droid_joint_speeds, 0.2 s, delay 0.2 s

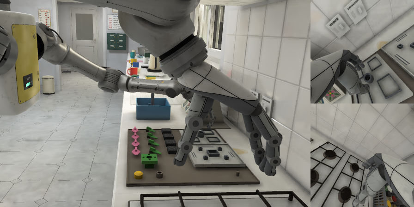R joints 66 108 -70 101 -88 48 -155, 548 -527 301, 0 0 -100, 98 -18 0, 104, tips 9 -10 133, 25 112 135, 6 113 135, -11 113 131. L joints 44 41 -43 83 36 -64 40, 776 279 66, -1 1 -100, -100 4 1, 55, tips 13 -16 134, 25 -87 136, 6 -87 135, -11 -43 72. Torso joints 851. Base. Camera 397 -886 479, 13 96 -25, 99 -13 3

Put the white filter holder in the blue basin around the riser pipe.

[0.00, -0.01, 0.00, -0.01, 0.01, 0.00, -0.01, 0.00, 0.000, 0.000, 0.000, 0.000, 0.000, 0.000, 0.000, 0.000, 0.000, 0.000, 0.000, 0.000, 0.01, -0.01, 0.00, -0.02, 0.00, 0.00, -0.01, 0.46, 0.000, 0.000, 0.000, 0.000, 0.000, 0.000, 0.000, 0.000, 0.000, 0.000, 0.000, 0.000, 0.000, 0.000, 0.000, 0.00]
